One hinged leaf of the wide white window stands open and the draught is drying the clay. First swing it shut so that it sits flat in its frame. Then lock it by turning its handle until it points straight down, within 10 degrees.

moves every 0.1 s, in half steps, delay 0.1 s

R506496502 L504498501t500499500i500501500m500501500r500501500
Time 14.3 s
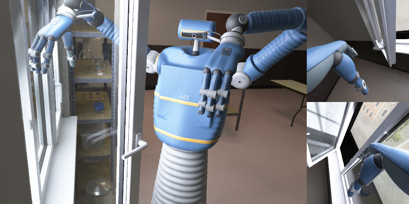C519 R397563534500600500457500410154t526483696i537667699m507668700r478668694e411513674 L558575474500600500543500590153t526517696i537333699m507332700r478331694e677499546

R509496503 L501498496497500501500t500491502i500509501m500509500r500509500
R515496505 L495500490491498501500t500488501i500513501m500512500r500512500
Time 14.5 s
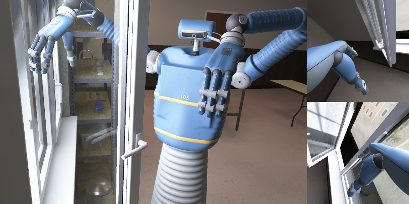C519 R397563534500600500457500410154t526483696i537667699m507668700r478668694e411513674 L558575474500600500543500590153t527516697i537335699m507333700r478333694e677499546

R526496511 L488506479484498503500t500485501i500513500m500512500r500512500
R534496518 L481512468478498503500t500488500i500512500m500512500r500512500
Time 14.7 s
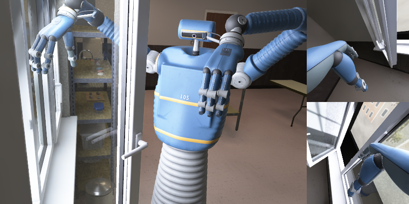C519 R398563535500600500457500410154t526483696i537667699m507668700r478668694e411513674 L557576473500600497543503590136t527506698i537345700m507343700r478342694e676498546

R539496528 L475520462472502507500t500488500i500512500m500512500r500512500
R544496538 L470530458467506510500t500488500i500513500m500512500r500512500
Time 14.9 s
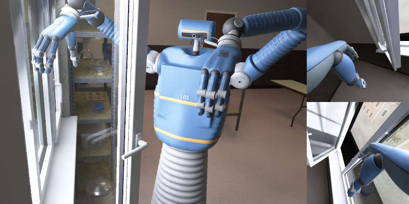C519 R400563536500600500457500410154t526483696i537667699m507668700r478668694e412513675 L556577470499600492542508590123t527499698i537351700m507348700r478348694e674497546

R543496548 L466540463465512516500t500488500i500512500m500512500r500512500
R539496553e495508526 L460546474468518519500t500489500i500512500m500512500r500512500
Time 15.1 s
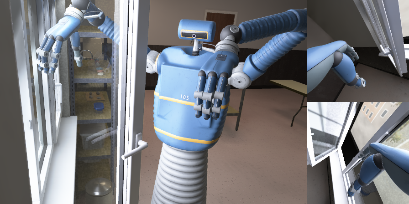C519 R404563539500600500457499410154t526483696i537667699m507668700r478668694e412512678 L552579465496598482543518589108t527492698i537360700m507356700r478356694e673497546

R534496556e487522525 L458546488474524521500t500490500i500512500m500512500r500512500
R529496558e478536522 L453542495477528524500t500491500i500512500m500512500r500512500
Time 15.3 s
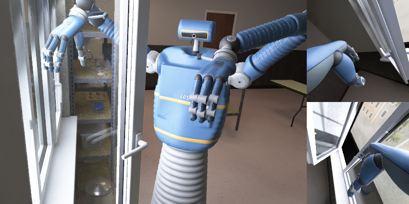C519 R408563545499600499456499410154t526483696i537667699m507668700r478668694e412513683 L547584461488595471547531582089t527483698i537370700m507367700r478366694e673499544

R523496556e473544518 L451536500481530525500t500491500i500512500m500512500r500512500
R516498552e473546512 L453530503483532526500t500491500i500512500m500512500r500512500
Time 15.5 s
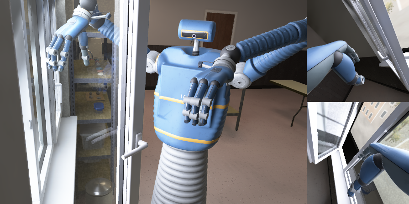C519 R410563550499600499456498410154t526483696i537667699m507668700r478668694e410517687 L542588460479591465552540575075t527477698i537378700m507374700r478374694e675504539

R512498546e477540505 L453522501485534526500t500491500i500505500m500512500r500512500
R510498539e483532501 L456518500485534526500t500491500i500505500m500505500r500505500
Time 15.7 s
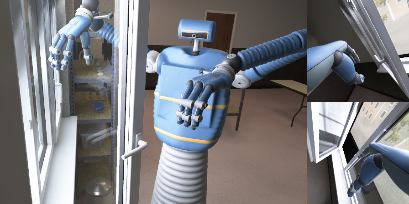C519 R411563553499600498456498410154t526483696i537667699m507668700r478668694e407522690 L537590460471589463555546570064t527473698i537384700m507381700r478380694e679513533

R509496530e489522496 L459514490485536525500t500491500m500505500r500504500
R509496524e490516492 L465514480485536520500t500496499i500505499m500502499
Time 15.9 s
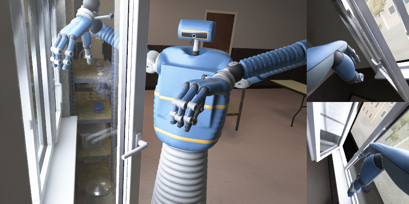C519 R412563558499600499456498410154t526483696i537667699m507668700r478668694e405526692 L531592460459583463559555559053t527466698i537387700m507387700r478386694e682522528

R507496517e493508489 L469518466486538516500t500498500i500501500m500502500
L471524454485538512500t500496499i500503500m500501500
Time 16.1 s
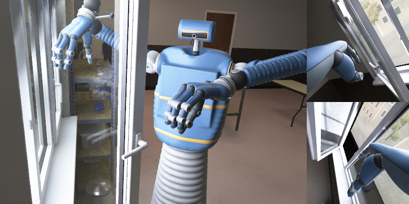C519 R413563560500600499457499410154t526483696i537667699m507668700r478668694e404528693 L526593458451579464563561549047t527463698i537390699m507389699r478388694e685532524

L473532442487540508500t501488498i500506499m500503499
L475538437487540506500t500498500i500501500m500501500
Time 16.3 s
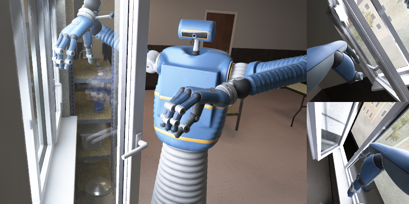C519 R413563560500600500457499410154t526483696i537667699m507668700r478668694e403529693 L522595454444577468567564538044t527460697i537391699m507389699r478388694e685539521

L478544435489540502500t499503501i500497501m500499501
L478546440490540503500
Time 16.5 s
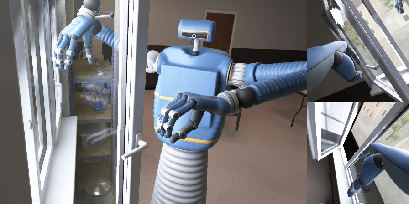C519 R412563560500600500457500410154t526483696i537667699m507668700r478668694e404529693 L519599449440576473571565526039t527457697i537393699m507390699r478388694e683547517

L476542445492540504500i500498500
L473540455496538507500
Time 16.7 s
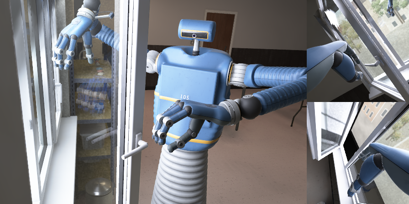C519 R413563560500600500457500410154t526483696i537667699m507668700r478668694e404529693 L516603443437575480574566514044t527460698i537390700m507389700r478388694e678555513

L472532465496536511500t500501500
L472526476497536514500
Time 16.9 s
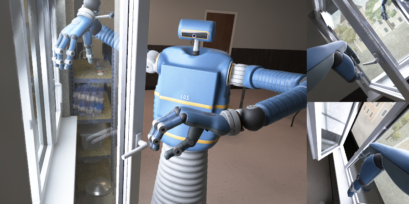C519 R413563560500600500457500410154t526483696i537667699m507668700r478668694e404529693 L514606440435575486575566505045t526460698i537390700m507389700r478388694e671563508

L473518487498536518500
L476514496499534521500
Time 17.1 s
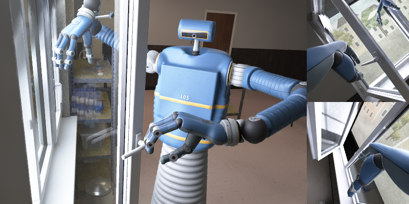C519 R413563560500600500457500410154t526483696i537667699m507668700r478668694e404529693 L510609438430571497571570493045t526461698i537390700m507389700r478388694e663570505

L477508505500532525500
L482504511499528527500
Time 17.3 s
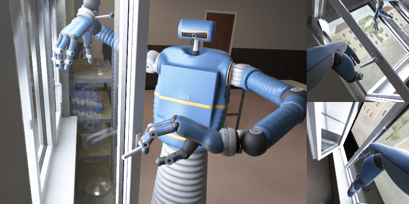C519 R412563560500600500457500410154t526483696i537667699m507668700r478668694e404529693 L508611438425566505565575485045t526461698i537390700m507389700r478388694e654577503

L488502517499526527500
L494500519500522525500
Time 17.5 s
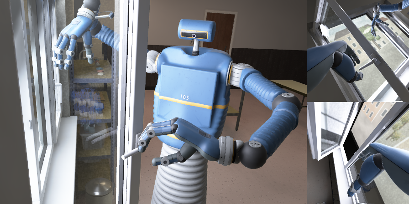C519 R412563560500600500457500410154t526483696i537667698m507668700r478668694e404529693 L506611439420559513556580479045t526461698i537390700m507389700r478388694e644583502

L497498520501518523500
L499498521500514519500
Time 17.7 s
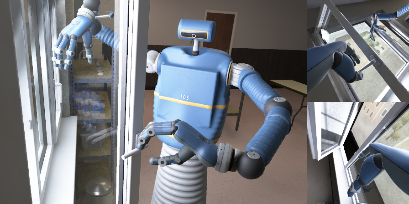C519 R412563560500600500457500410154t526483696i537667699m507668700r478668694e404529693 L505611441417552519547585475045t526461698i537390700m507389700r478388694e637588501

L502498520501512515500
L505498516500508513500
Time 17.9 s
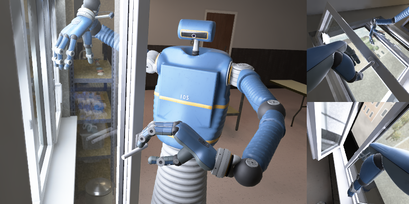C519 R412563560500600500457500410154t526483696i537667698m507668700r478668694e404529693 L504611443414547522540587473045t526461698i537390700m507389700r478388694e631591502

L504496512
hold
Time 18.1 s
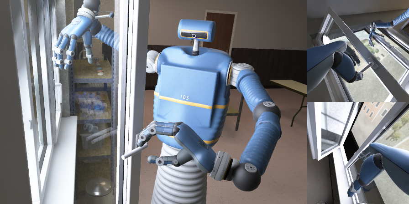C519 R412563560500600500457500410154t526483696i537667699m507668700r478668694e404529693 L504611444413543524536589472045t526461698i537390700m507389700r478388694e627593502

hold
hold
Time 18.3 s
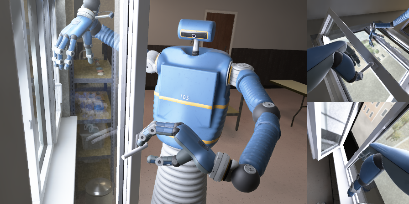C519 R412563560500600500457500410154t526483696i537667699m507668700r478668694e404529693 L504611444413543525536589472045t526461698i537390700m507389700r478388694e626594502

hold
hold
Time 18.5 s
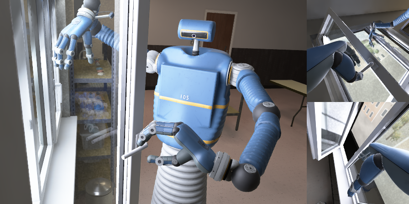C519 R413563560500600500457500410154t526483696i537667699m507668700r478668694e404529693 L504610444413543525536589472045t526461698i537390700m507389700r478388694e626594502

hold
R506496502
R508494503
hold
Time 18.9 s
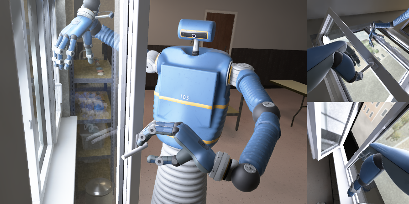C519 R412563560500600500457500410154t526483696i537667699m507668700r478668694e404529693 L504611444413543525536589472045t526461698i537390700m507389700r478388694e626594502

R508494503 L506496508
hold
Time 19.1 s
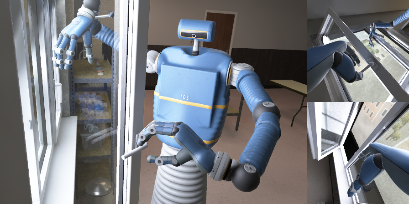C519 R413563560500600500457500410154t526483696i537667699m507668700r478668694e404529693 L504611444413543525536589472045t526461698i537390700m507389700r478388694e626594502

hold
hold
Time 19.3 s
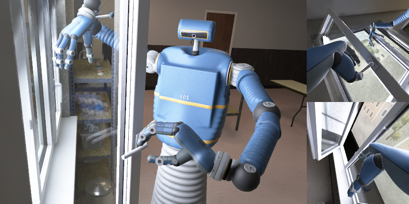C519 R413563560500600500457500410154t526483696i537667699m507668700r478668694e404529693 L504610444413543525536589472045t526461698i537390700m507389700r478388694e627594502

L497500508t500494500i500505500m500507500r500506500
L487504513t500492500i500508500m500508500r500508500
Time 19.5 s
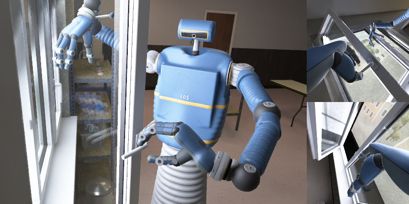C519 R413563560500600500457500410154t526483696i537667699m507668700r478668694e404529693 L504611444413543525536589472045t526461698i537390700m507389700r478388694e627594502

L473510518t500494499i500503499m500502499
L465514522499500502500t500499500i500502500m500503499
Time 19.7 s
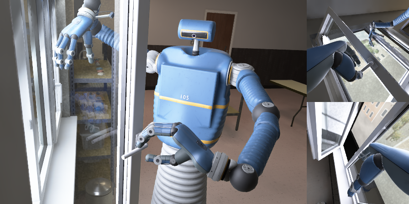C519 R413563560500600500457500410154t526483696i537667699m507668700r478668694e404529693 L503611444413543525536589472035t527456698i537394700m507395700r478393694e626594502

L465514522t500497500i500503500m500505500r500505500
L470512519t500498500i500503500m500504500r500505500
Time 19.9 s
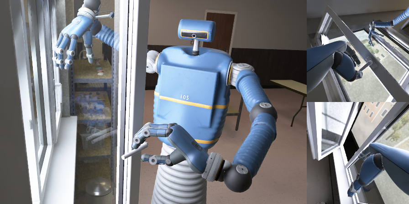C519 R413563560500600500457500410154t526483696i537667699m507668700r478668694e404529693 L498613446413543525536589472032t527454698i537396699m507396699r478396694e624595503

L480508514t500497500i500504500m500505500r500505500
R508494503 L489506513t500497500i500503500m500505500r500505500
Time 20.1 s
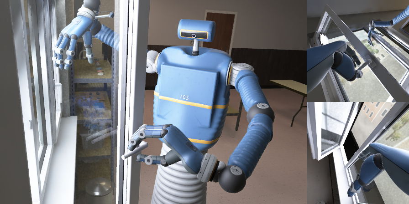C519 R413563560500600500457500410154t526483696i537667699m507668700r478668694e404529693 L496614447413542525535589472028t527452698i537398699m507399699r478400694e621596503

L499502510t500497500i500504500r500505500
Lt500497500i500504500m500505500r500505500
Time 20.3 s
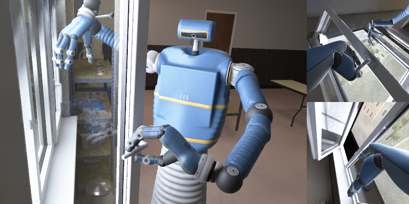C519 R413563560500600500457500410154t526483696i537667699m507668700r478668694e404528693 L494615448413542525535589472024t527451698i537400699m507402699r478402694e620596503

Lt499497500i500504500m500505500r500505500
Lt499496500i500504500m500505500r500505500
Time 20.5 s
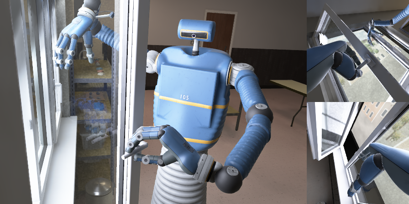C519 R413563560500600500457500410154t526483696i537667699m507668700r478668694e404528693 L494616448413542525535589472019t527449698i537402699m507405700r478406694e620597503

Lt500496500i500504500m500501500r500505500
Lt500496500i500504500r500505500
